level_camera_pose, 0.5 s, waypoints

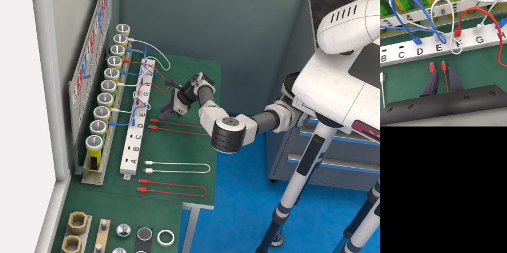R 68 1453 1329, -57 82 5, 4 -3 100, 25. Base. Camera 2285, 9 75 66, 99 -12 0
R517863582443582505504497600025 B500500500

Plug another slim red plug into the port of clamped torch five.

R512873583443582504507500600025
